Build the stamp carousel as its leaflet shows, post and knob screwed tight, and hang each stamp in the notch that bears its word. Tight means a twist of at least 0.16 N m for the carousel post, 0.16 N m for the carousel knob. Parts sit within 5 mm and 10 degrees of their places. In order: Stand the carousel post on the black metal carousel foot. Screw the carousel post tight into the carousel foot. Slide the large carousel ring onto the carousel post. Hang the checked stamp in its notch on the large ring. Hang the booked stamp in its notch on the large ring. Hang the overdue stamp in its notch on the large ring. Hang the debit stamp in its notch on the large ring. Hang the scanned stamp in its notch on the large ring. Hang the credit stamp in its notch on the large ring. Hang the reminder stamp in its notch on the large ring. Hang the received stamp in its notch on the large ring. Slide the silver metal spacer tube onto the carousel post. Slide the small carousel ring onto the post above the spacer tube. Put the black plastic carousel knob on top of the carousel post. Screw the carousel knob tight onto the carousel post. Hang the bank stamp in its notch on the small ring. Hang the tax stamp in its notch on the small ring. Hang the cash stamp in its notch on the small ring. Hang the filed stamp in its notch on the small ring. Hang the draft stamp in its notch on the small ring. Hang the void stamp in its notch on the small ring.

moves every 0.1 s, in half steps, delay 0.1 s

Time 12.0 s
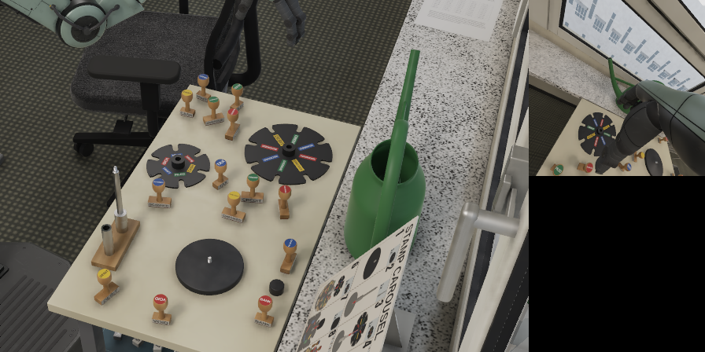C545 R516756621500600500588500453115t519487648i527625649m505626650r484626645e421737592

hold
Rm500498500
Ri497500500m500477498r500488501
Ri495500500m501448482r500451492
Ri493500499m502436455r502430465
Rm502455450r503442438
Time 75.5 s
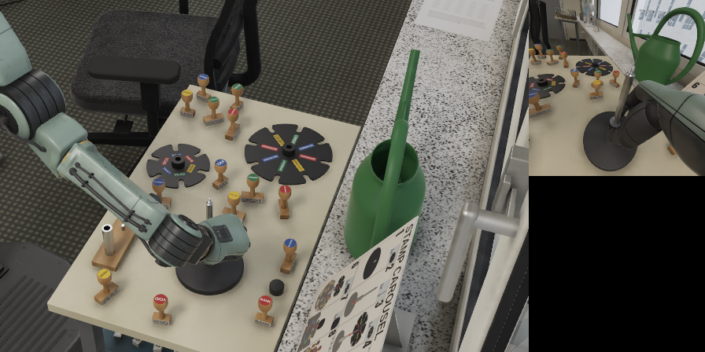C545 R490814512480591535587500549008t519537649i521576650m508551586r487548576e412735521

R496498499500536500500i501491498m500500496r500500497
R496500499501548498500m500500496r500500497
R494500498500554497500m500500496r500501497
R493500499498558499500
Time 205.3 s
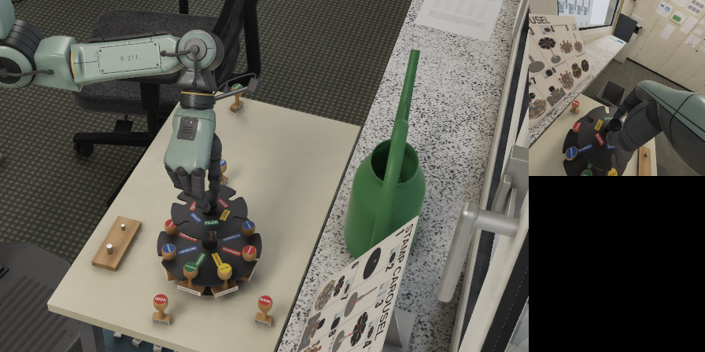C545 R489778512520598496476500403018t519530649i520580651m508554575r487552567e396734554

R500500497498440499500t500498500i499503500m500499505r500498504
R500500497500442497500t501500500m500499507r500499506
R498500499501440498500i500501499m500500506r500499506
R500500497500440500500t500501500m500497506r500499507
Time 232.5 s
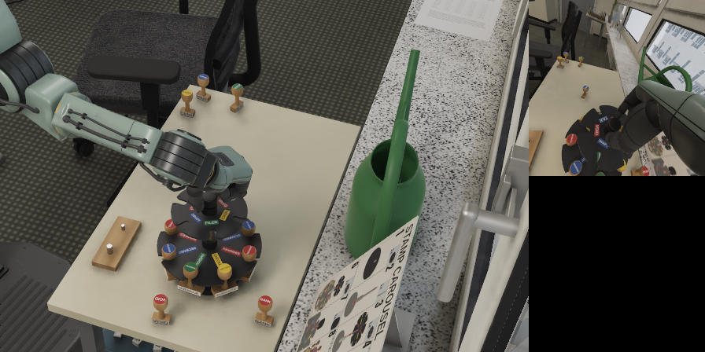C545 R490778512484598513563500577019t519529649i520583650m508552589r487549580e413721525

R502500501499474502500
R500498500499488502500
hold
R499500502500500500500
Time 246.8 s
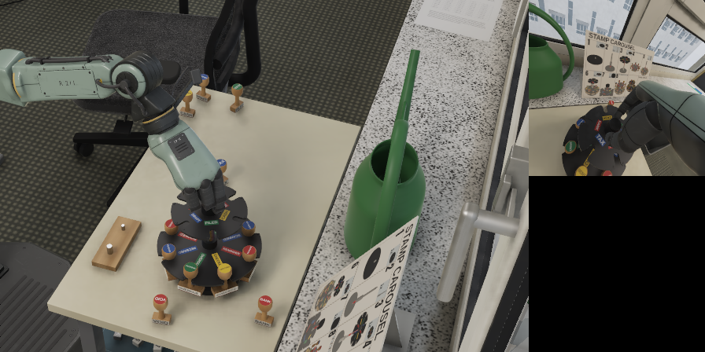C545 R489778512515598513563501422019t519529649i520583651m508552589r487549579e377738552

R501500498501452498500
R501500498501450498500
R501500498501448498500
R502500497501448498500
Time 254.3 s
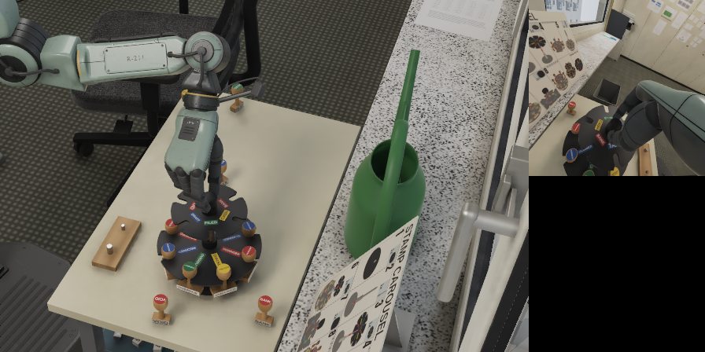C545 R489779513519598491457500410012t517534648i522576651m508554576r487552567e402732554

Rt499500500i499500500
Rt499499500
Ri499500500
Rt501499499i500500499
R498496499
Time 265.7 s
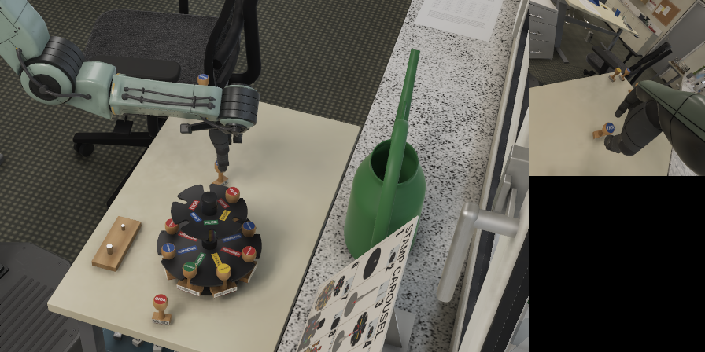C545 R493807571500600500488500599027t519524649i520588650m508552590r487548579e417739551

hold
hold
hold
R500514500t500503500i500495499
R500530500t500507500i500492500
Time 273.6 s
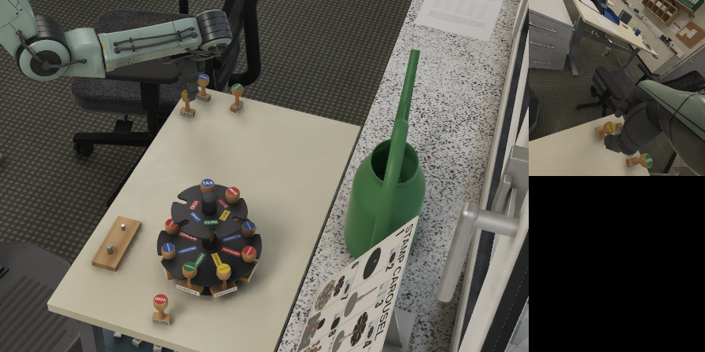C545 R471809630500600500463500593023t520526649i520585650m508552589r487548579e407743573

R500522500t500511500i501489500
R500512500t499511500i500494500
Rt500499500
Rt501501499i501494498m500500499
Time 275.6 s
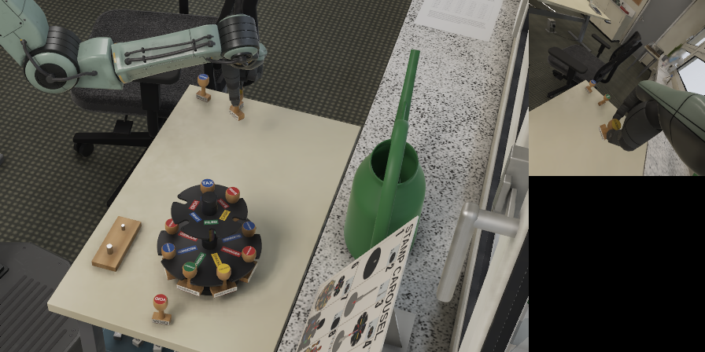C545 R502783592500600501523499597010t519535649i521575650m508554576r487552567e416740558

R529482414498536499500
R526486411498536499500
R522490410500536500500
R519494411499534502500
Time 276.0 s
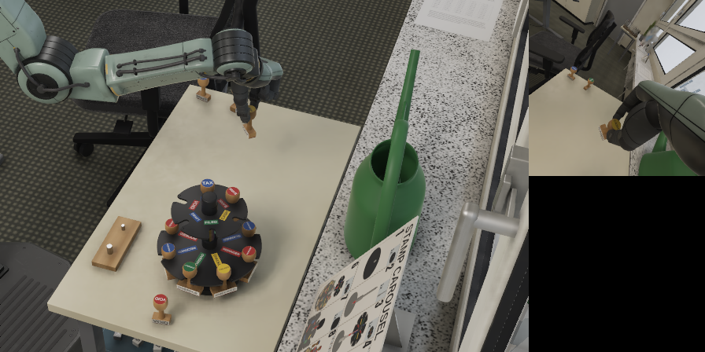C545 R509780573500600501549499587010t519535649i521575650m508554576r487552567e414741551

R518496410497534500500
R516498408498536499500
R512498407498536499500
R512498407498536499500
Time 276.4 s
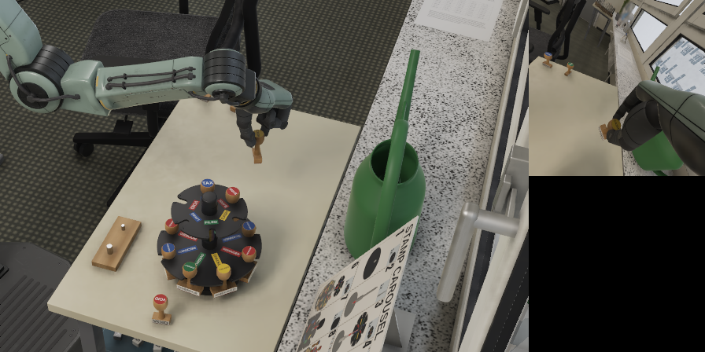C545 R512779552500600501571499570010t519535649i521575650m508554576r487552567e412741545

R510500409498536499500
R509502408497536500500
R506502408497534500500
R504500404498532499500
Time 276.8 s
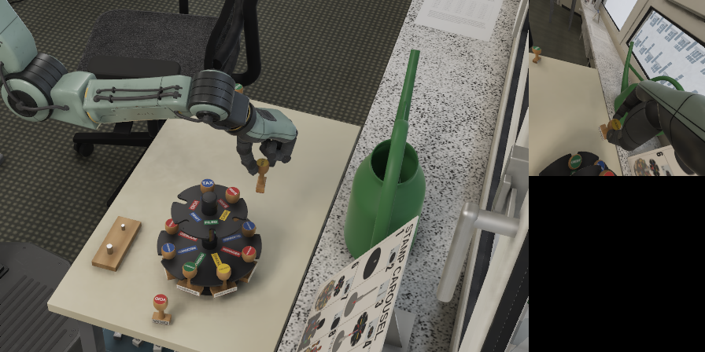C545 R514779531500600501588500547010t519535649i521575650m508554576r487552567e411741539

R499500400498528499500
R491502404500518500500
R483504415500510500500
R479504443
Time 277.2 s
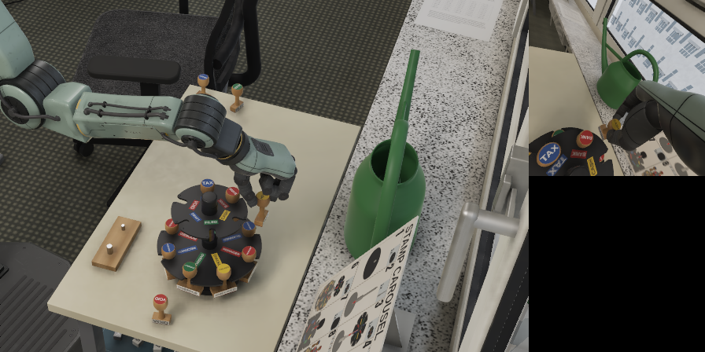C545 R513780510500600501595499531010t519535649i521575650m508554576r487552567e410740532

R480502474
R488500493497500500500
hold
hold
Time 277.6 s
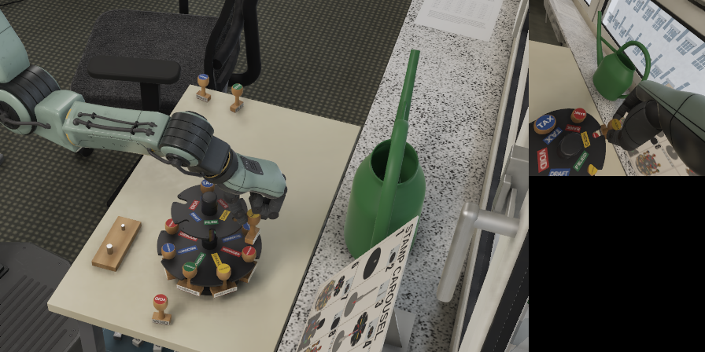C545 R510780504500600500595500530010t519535649i521575650m508554576r487552567e409740531

hold
hold
hold
R491500505
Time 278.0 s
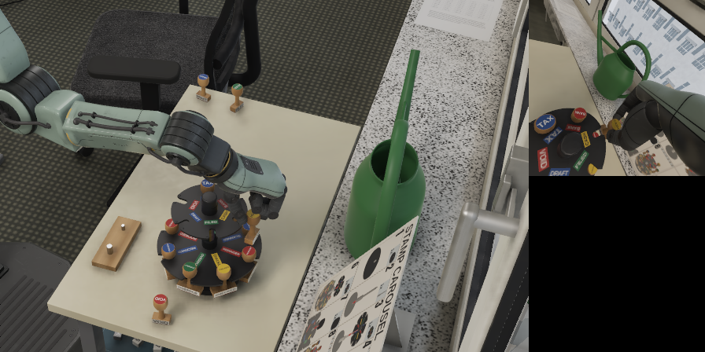C545 R510780504500600500595500530010t519535649i521575650m508554576r487552567e409740531

R481504511t502510497i501490497
R476506511
R474504510
R475504509
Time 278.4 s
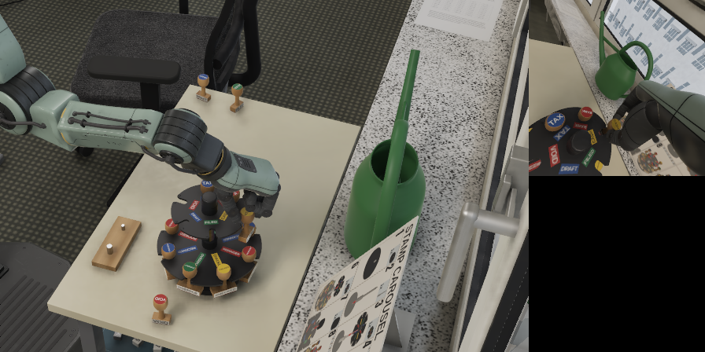C545 R506781506500600500595500530010t520535648i521575650m508554576r487552567e404743534

R479504507
R488508506
R495510503
hold
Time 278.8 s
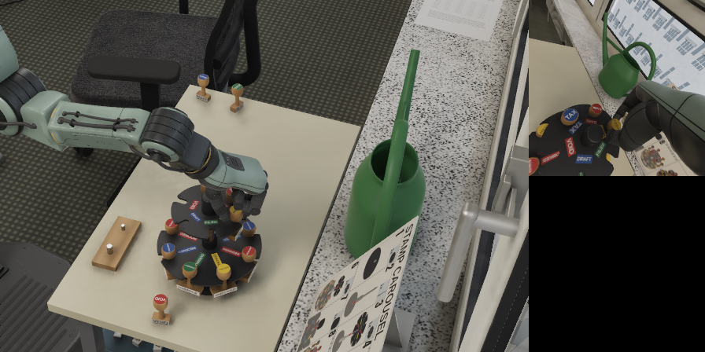C545 R502782508500600500595500530010t520535648i521574650m508554576r487552567e401745535

hold
hold
Rt501505499i501495499
Rt501500500i500499500
Rt500499500i500501500
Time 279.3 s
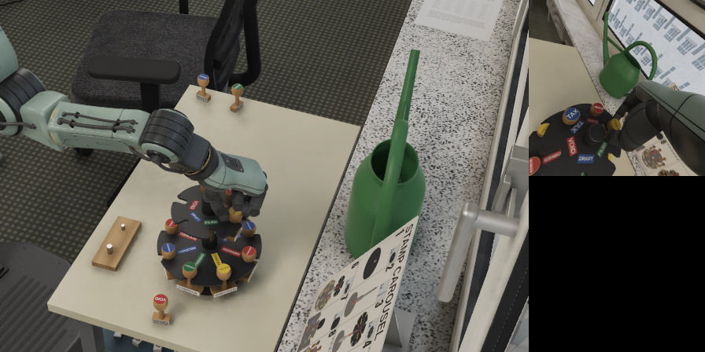C545 R502783508500600500595500530011t520534648i521575650m508554576r487552567e401745535

R500496500
R500484500t500499500i500501500
R500470500i500501500
R503468505t499495500i499505500m500500501r500500501
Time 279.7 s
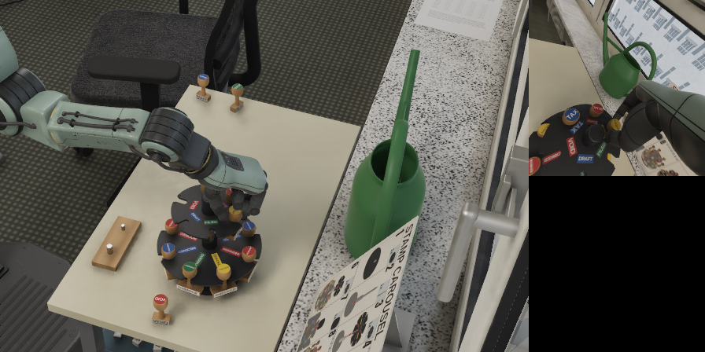C545 R502780508500600500595500530013t521533648i521576651m508554576r487552567e402744535

R509472515t499492500i498510499m500500502r500498505
R518478539t499491500i499511499m500499508r500499506
R525486565500502500500t500495500r500499506
R522496588500504500500i500503500m499500507r500499506
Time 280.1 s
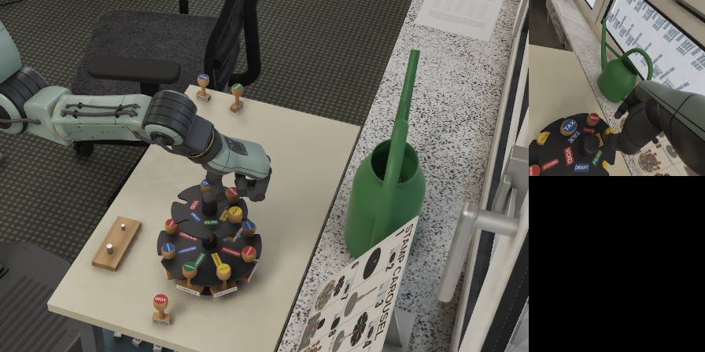C545 R505775514500600500595500530026t519524648i519587650m508553581r487551573e404744538

R513502600500506500500m499500506r500498505
R504512602500506500500m500500505r500498504
R497520602501506498500t500501500
R488524600501508498500
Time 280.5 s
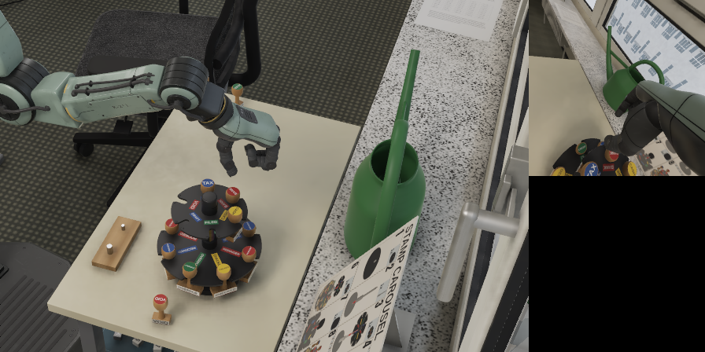C545 R507776536500600500597500525028t520523648i520589650m508552588r487548579e400747547

R483528599500508500500
R482530598500506500500
R479532598501506498500
R479534598503506500500
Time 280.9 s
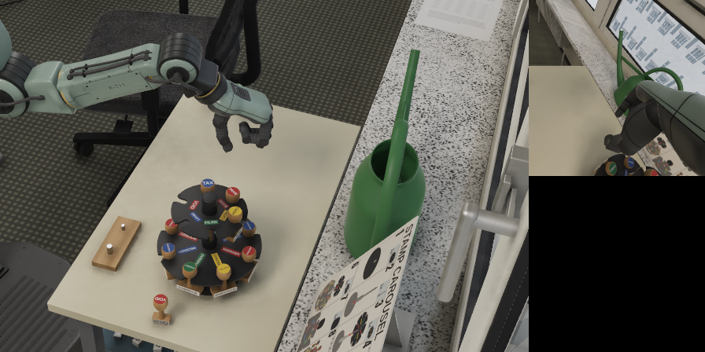C545 R504782558500600499598500520027t520524648i520589650m508553589r487548579e392750555

R482532598502506501500
R486530596500506500500
R488532597501508498500
R491530599501508498500
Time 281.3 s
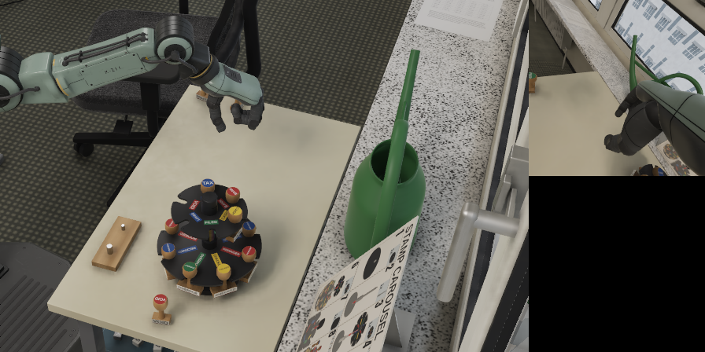C545 R500790580500600500599500514027t520524648i520589650m508553589r487548579e387752561

R493528599500506500500
R495528600500506500500
R498528600503506500500
R499526601503506500500
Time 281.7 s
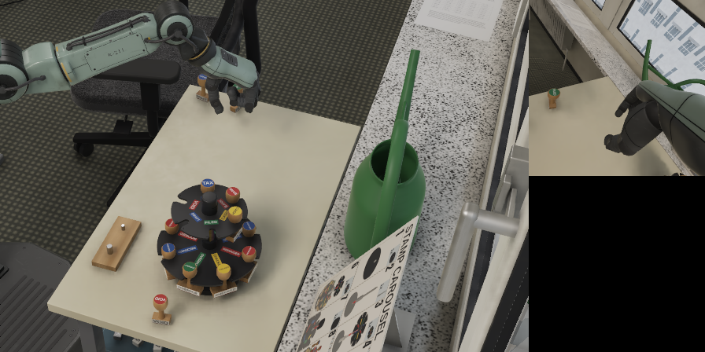C545 R499796603500600499600500509027t520524648i520589650m508553589r487548579e389751567

R502524601501506498500
R502526601500506500500
R505524598
R506518583501502498500
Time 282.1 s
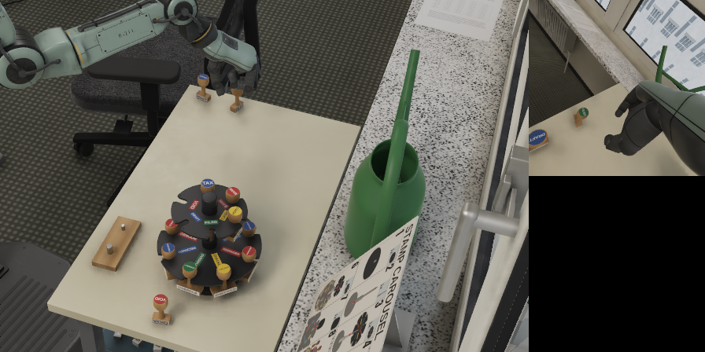C545 R499802625500600499600500504027t520524648i520589650m508553589r487548579e396747577

R505516562
R501516534
R500514510
R500510500
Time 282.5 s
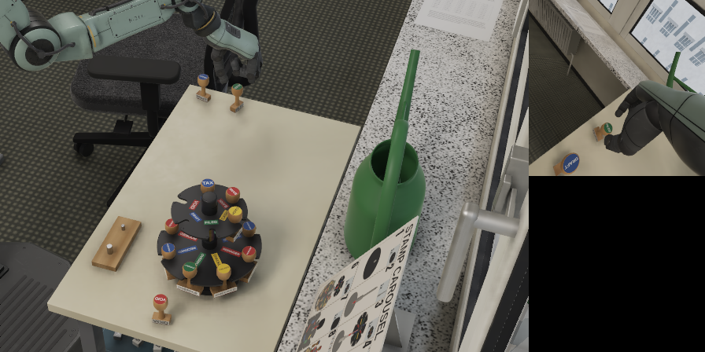C545 R500806637500600499600500503027t520524648i520589650m508553589r487548579e399745582

hold
hold
hold
hold
R498514499t500503500i500497500
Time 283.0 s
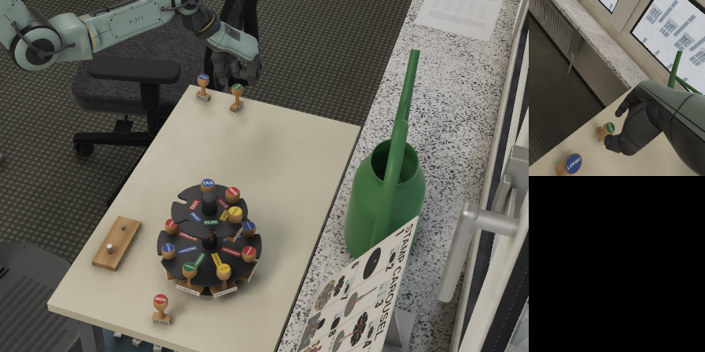C545 R500807637500600500600500503027t520524648i520589650m508553589r487548579e399745582

R498528499t499506500i500494500
R500530500t500509500i501491500
R500522500t500510500i501490500
R500510500t500510500i501489500
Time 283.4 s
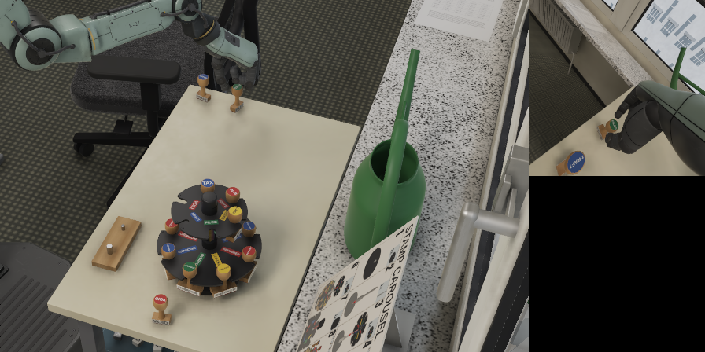C545 R500813637500600500600500503016t520532648i520581650m508553589r487548579e400744582

R500502500502500501500t499500500i500498500
Rt500502499i500497499m500500499r500500499
R500498500t501506498i501494498m500500496r500500497
R500488500t501508498i501493498r500500496
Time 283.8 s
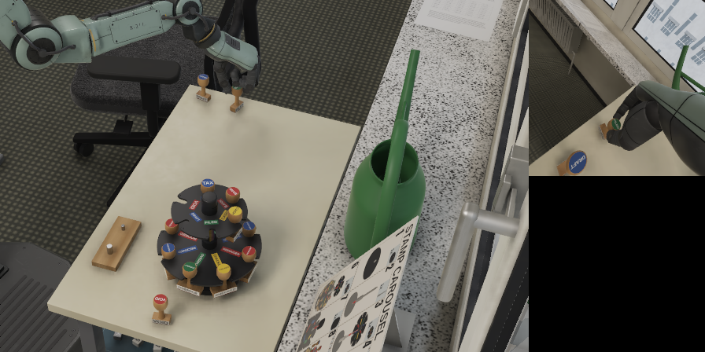C545 R500813637500600501600500503011t519535648i521577650m508553589r487548579e400744582

R502472497t501509498i501491498m500500496r500500496
R512454484500502500500m500500496r500500497
R523440470500504500500m500500496r500500497
R530428455500506500500m500500496r500501497
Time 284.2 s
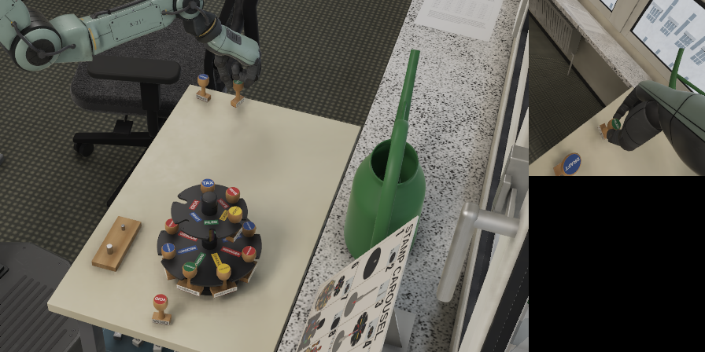C545 R502805635500600501600500502010t520536648i521576650m508553583r487548574e400745581

R533422442499508502500m500500496r500501497
R532426431499512502500r500501497
R530432422500514500500m500500497r500501497
R528440415499516502500
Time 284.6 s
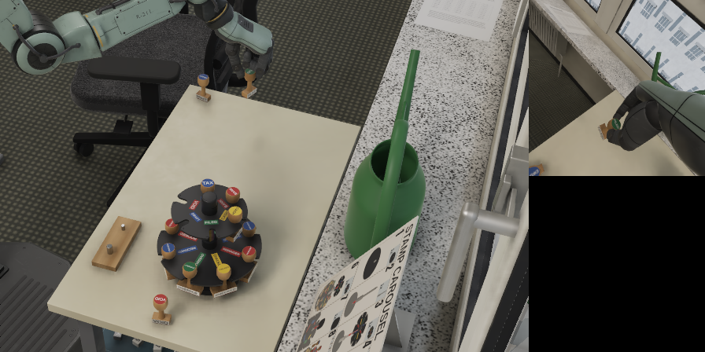C545 R509789621500600501600500495010t520536648i521576650m509553578r487549570e403744577

R526448409499516502500m500501498r500501498
R524456404498516499500
R519464401497516500500r499502499
R516470398499518502500
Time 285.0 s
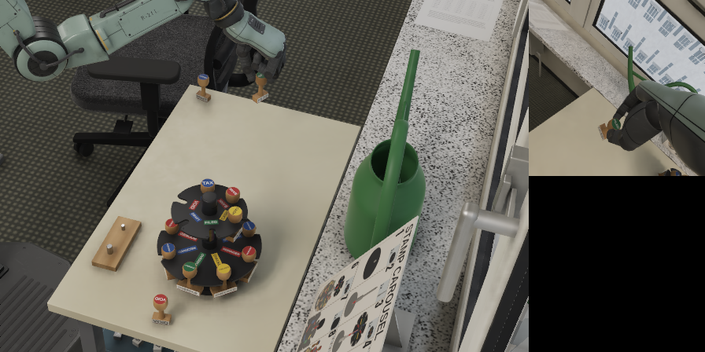C545 R514778600500600501598500483010t520536648i521576650m509554576r487551568e406744572

R515474397500518500500
R513482396498516499500
R511488395497516500500
R510492393499516502500
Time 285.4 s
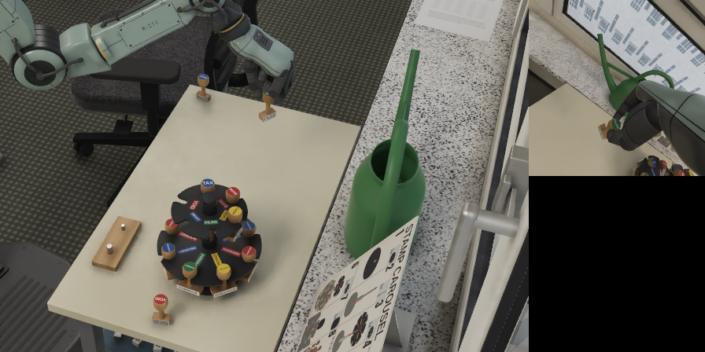C545 R517773577500600501595500470010t520536648i521576650m509554576r486552567e407744565

R508494392500516500500
R506498392498516499500
R504500394497516500500
R503504393497518500500
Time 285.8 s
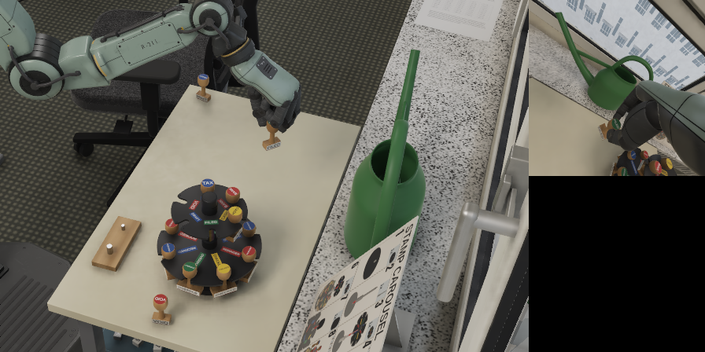C545 R519772552500600501591501458010t520536648i521576650m509554576r486552567e409744557

R500504393498518499500
R497506394500516500500
R494506394500516500500
R490506393498516499500
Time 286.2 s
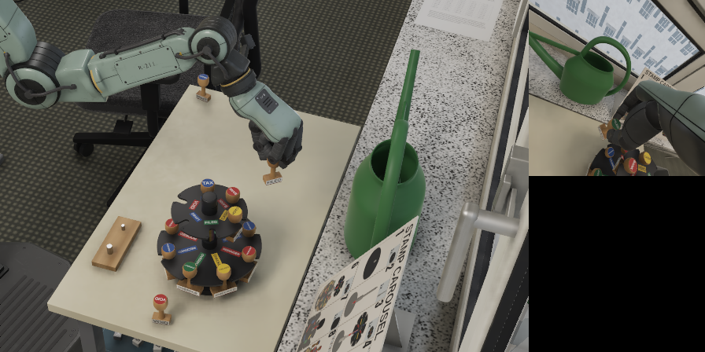C545 R519773528500600501585501447010t520536648i521576650m509554576r486552567e410743550

R484508394497516500500
R477508396497516500500
R469508400498516499500
R452512409500514500500
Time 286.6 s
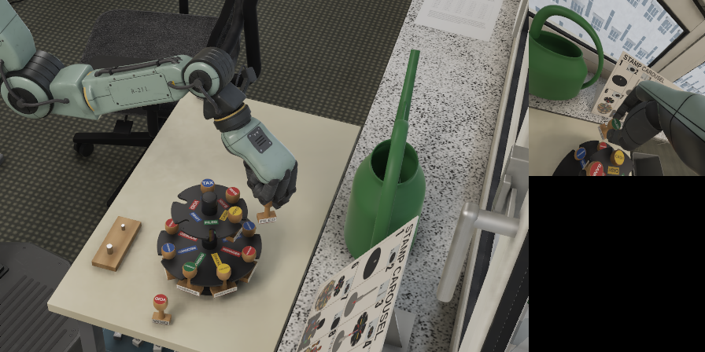C545 R514775505500600501578501437010t520536648i521576650m509554576r486552567e409743543

R436516422500512500500
R424518451
R419516477497504500500
R437512496
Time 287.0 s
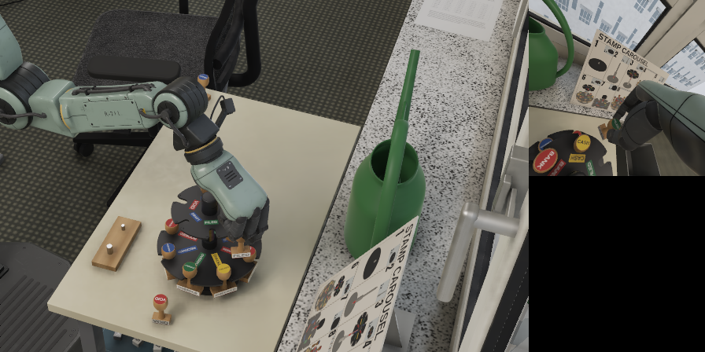C545 R499779490500600501573500432010t520536648i521576650m509554576r486552567e397747541

R465506506
R486504505
hold
hold
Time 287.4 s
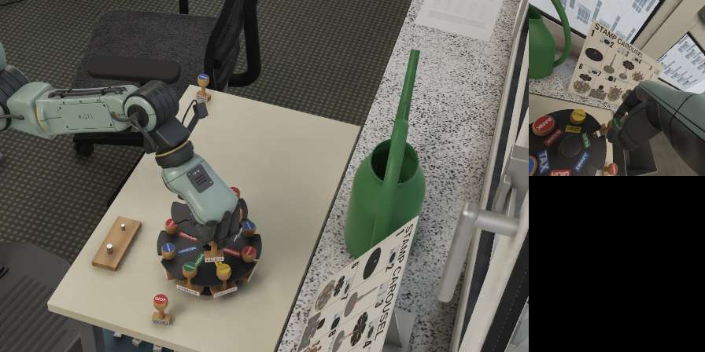C545 R492780490500600500572500431010t520536648i521576650m509554576r486552567e393749543

hold
hold
R499500512
R498500522
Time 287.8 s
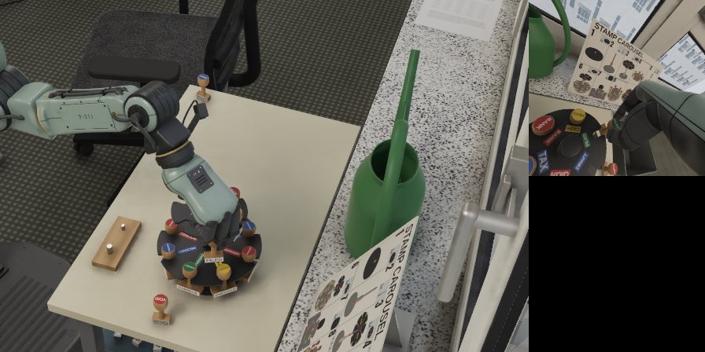C545 R492780491500600500572500431010t520536648i521576650m509554576r486552567e393749543

R496502528
R495504529
R495504526
R498504522
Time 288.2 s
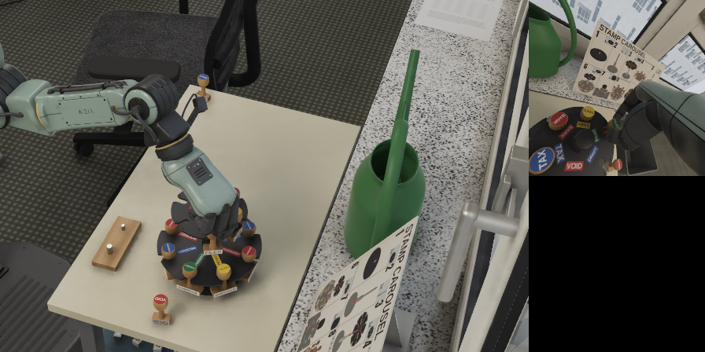C545 R491781497500600500572500431010t520536648i521576650m509554576r486552567e391750546

R499508514
R499510507
R499508502
R500502500500498500500
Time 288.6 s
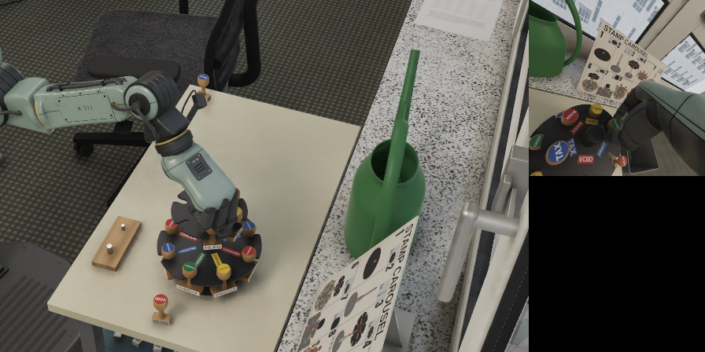C545 R491782500500600500572500431010t520536648i521576650m509554576r486552567e390751547

hold
hold
Rt502507498i501494498
Rt500503499i500498499
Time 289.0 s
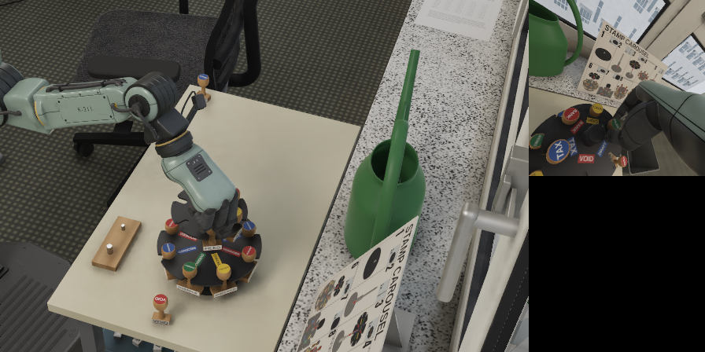C545 R491782499500600500573500432010t520536648i521576650m509554576r486552567e390751547

Rt499500500i500501500
R500496500t499499500
R500482500t500499500
R499468502t500499500i500501500
